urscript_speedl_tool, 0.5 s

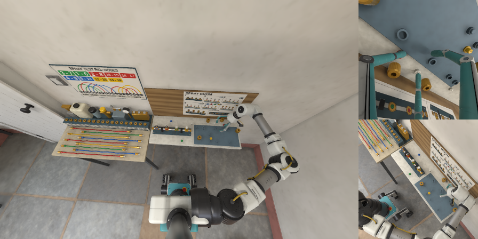R 351 960 455, -26 96 5, -94 -25 -22, 68, tips 0 -40 199, 36 21 199, -35 21 200. Base. Camera 981, 0 88 48, 100 1 0

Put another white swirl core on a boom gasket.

speedl(in_tool([-0.010, -0.005, 0.008, 0.00, 0.00, 0.00]), a=5)
rq_move(153)
set_thumb([0.000, 0.000, 0.000])
set_index([0.000, 0.000, 0.000])
set_middle([0.000, 0.000, 0.000])
set_base([0.000, 0.000, 0.000])
